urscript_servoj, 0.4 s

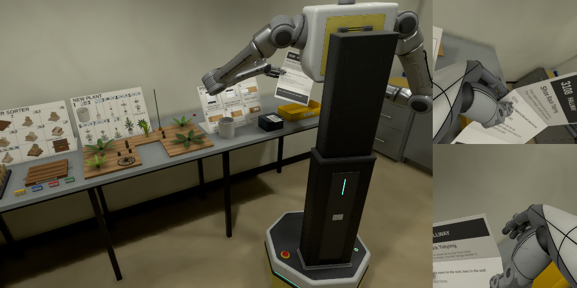R joints -5 34 -33 128 -6 -30 105, 523 -121 1080, 37 86 -34, 93 -37 8, 77, tips 11 7 134, 25 99 135, 6 101 135, -11 103 132. L joints 19 52 -42 126 43 -33 104, 551 91 1091, -6 -95 -30, -94 -5 34, 0, tips 19 -50 131, 25 -62 132, 6 -60 129, -11 -77 131. Torso joints 891. Base. Camera -1135 553 1530, 88 -2 -47, -5 -100 -5
servoj([-0.0818, 0.5851, -0.5705, 2.2263, -0.0991, -0.5164, 1.8352]) # right
rq_move(65) # right
set_thumb([0.011, 0.007, 0.134]) # right
set_index([0.025, 0.099, 0.135]) # right
set_middle([0.006, 0.101, 0.135]) # right
set_ring([-0.011, 0.103, 0.132]) # right
servoj([0.3324, 0.9058, -0.7382, 2.1914, 0.7585, -0.5691, 1.8139]) # left
rq_move(255) # left
set_thumb([0.019, -0.050, 0.131]) # left
set_index([0.025, -0.062, 0.132]) # left
set_middle([0.006, -0.060, 0.129]) # left
set_ring([-0.011, -0.077, 0.131]) # left
set_torso([0.891])
set_base([0.000, 0.000, 0.0000])

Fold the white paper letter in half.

servoj([-0.1299, 0.5596, -0.5666, 2.0431, 0.0803, -0.2542, 1.8760]) # right
rq_move(38) # right
set_thumb([0.010, -0.001, 0.134]) # right
set_index([0.025, 0.104, 0.135]) # right
set_middle([0.006, 0.105, 0.135]) # right
set_ring([-0.011, 0.107, 0.132]) # right
servoj([0.2839, 0.8604, -0.6951, 2.2047, 0.7275, -0.5495, 1.8626]) # left
set_thumb([0.024, -0.079, 0.114]) # left
set_index([0.022, -0.047, 0.125]) # left
set_middle([0.006, -0.048, 0.122]) # left
set_base([0.000, 0.000, -0.0004])
